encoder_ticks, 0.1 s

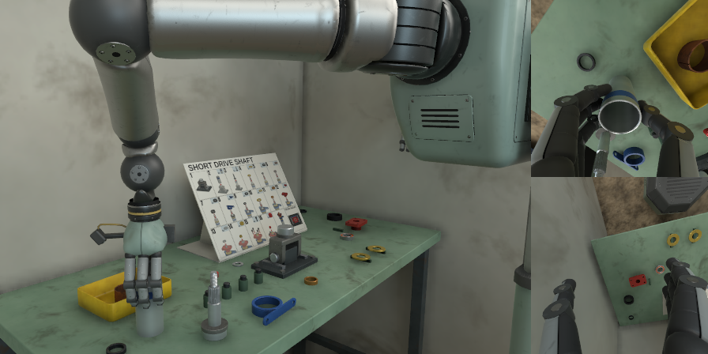R joints -16 120 3 101 -69 26 21, 435 -537 307, 0 0 -100, 0 100 0, 126, tips 0 -75 145, 23 74 147, 0 74 147, -23 74 147. L joints 95 65 -123 101 -62 -3 -92, 457 414 78, 0 -1 -100, 80 -60 0, 44, tips 0 32 144, 23 -20 146, 0 -30 146, -23 -19 146. Torso joints 750. Base. Camera -249 747 423, 74 -66 -16, -66 -75 0
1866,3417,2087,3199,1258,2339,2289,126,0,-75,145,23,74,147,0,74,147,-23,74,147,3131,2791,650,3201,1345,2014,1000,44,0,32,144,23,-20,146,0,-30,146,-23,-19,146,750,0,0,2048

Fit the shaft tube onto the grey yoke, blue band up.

1867,3416,2086,3200,1258,2339,2289,126,0,-75,145,23,74,147,0,74,147,-23,74,147,3145,2796,657,3213,1326,2018,1009,29,0,0,132,23,-2,140,0,-11,141,-23,-2,140,750,0,0,2048
